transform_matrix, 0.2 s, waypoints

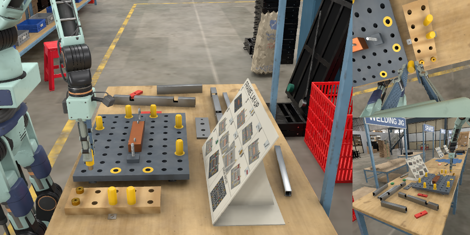R 377 -326 954, 0 -1 -100, -1 -100 1, 23. Base. Camera 634 -1331 1523, 0 91 -42, 100 -1 -2
matrix: 1.000 -0.005 0.004 0.377 -0.005 -1.000 -0.006 -0.326 0.004 0.006 -1.000 0.954; gripper: 0.023
base: 0.000 0.000 0.000

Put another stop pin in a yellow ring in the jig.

matrix: 1.000 -0.008 0.009 0.366 -0.008 -1.000 0.005 -0.275 0.009 -0.005 -1.000 0.955; gripper: 0.012
